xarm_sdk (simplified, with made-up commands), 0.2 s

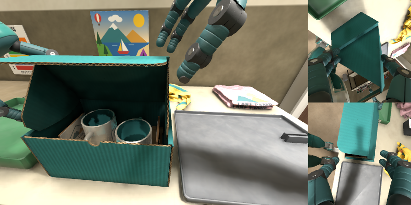R 385 -4 263, 8 48 -87, 96 19 20, 98, tips 0 -59 146, 12 56 146, -12 56 146. L 396 248 182, 13 -52 -85, 83 -42 38, 98, tips 0 60 145, 12 -55 147, -12 -56 147. Base. Head 6 29. Camera 199 8 279, 87 9 -48, 10 -100 0
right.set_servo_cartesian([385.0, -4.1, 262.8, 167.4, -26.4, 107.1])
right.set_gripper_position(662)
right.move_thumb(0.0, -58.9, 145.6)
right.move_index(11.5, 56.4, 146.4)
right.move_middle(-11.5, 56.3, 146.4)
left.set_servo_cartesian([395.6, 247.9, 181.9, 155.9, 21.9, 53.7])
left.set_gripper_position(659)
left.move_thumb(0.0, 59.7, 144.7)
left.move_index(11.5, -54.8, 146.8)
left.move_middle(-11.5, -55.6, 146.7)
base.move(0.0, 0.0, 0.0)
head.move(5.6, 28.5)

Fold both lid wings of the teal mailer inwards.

right.set_servo_cartesian([369.2, 20.8, 279.1, 173.5, -18.0, 98.8])
right.set_gripper_position(611)
right.move_thumb(0.0, -52.9, 145.6)
right.move_index(11.5, 50.4, 146.4)
right.move_middle(-11.5, 50.3, 146.4)
left.set_servo_cartesian([392.4, 251.0, 174.7, 160.1, 22.2, 50.3])
left.set_gripper_position(548)
left.move_thumb(0.0, 53.0, 145.7)
left.move_index(11.5, -52.8, 146.8)
left.move_middle(-11.5, -53.7, 146.6)
base.move(0.0, 0.1, 0.0)
